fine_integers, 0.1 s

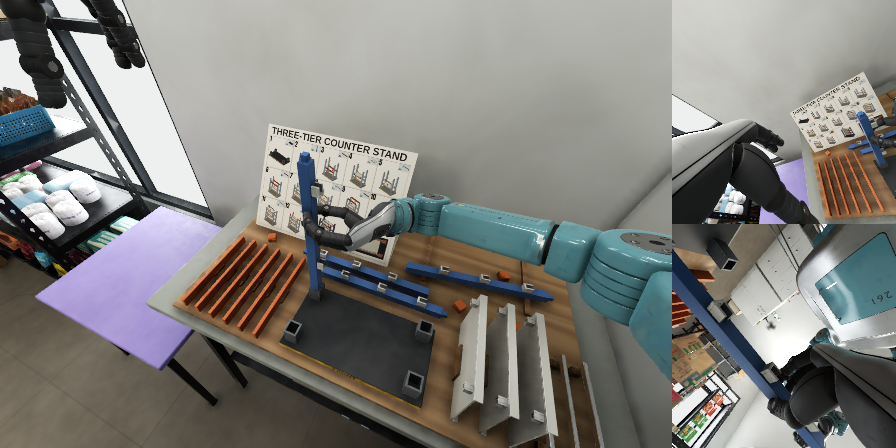R 495 37 1106, 36 91 20, -93 37 0, 14, tips 17 34 122, 26 63 124, 5 64 123. L 418 221 1355, 0 0 -100, -100 0 0, 96, tips 15 12 123, 21 -106 124, 4 -106 125. Base. Head 0 44. Camera 131 -1 1429, 72 -1 -69, -1 -100 0
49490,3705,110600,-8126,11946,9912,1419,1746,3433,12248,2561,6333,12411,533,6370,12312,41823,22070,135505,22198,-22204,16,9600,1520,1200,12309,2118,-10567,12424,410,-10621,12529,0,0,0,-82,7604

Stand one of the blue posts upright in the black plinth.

49490,3708,109987,-8195,11998,9868,0,1856,5654,11277,2237,5209,12019,515,5332,11863,41779,22070,135533,22198,-22207,18,9600,1520,1200,12309,2118,-10567,12424,410,-10621,12529,-3,6,0,-82,7604
